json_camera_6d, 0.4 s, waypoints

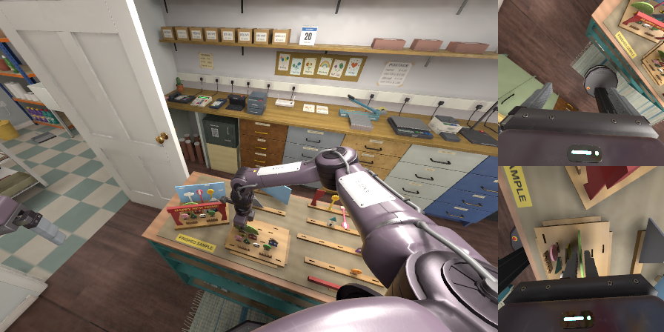R -23 264 754, -1 74 67, 29 -64 71, 13. L -450 163 331, -1 74 67, 93 -25 28, 110. Base. Head -22 42. Camera 776, 1 -75 -67
{"right": {"position": [-0.023, 0.264, 0.754], "rotation": [-0.956, -0.200, 0.213, 0.292, -0.641, 0.709], "gripper": 0.013}, "left": {"position": [-0.450, 0.163, 0.331], "rotation": [-0.373, -0.622, 0.689, 0.928, -0.246, 0.280], "gripper": 0.110}, "base": [0.000, 0.000, 0.000], "head": [-0.388, 0.735]}

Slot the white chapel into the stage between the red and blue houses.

{"right": {"position": [-0.020, 0.240, 0.732], "rotation": [-0.956, -0.202, 0.213, 0.294, -0.642, 0.709], "gripper": 0.013}, "left": {"position": [-0.449, 0.164, 0.330], "rotation": [-0.373, -0.623, 0.688, 0.928, -0.246, 0.281], "gripper": 0.110}, "base": [0.000, 0.000, 0.000], "head": [-0.387, 0.735]}
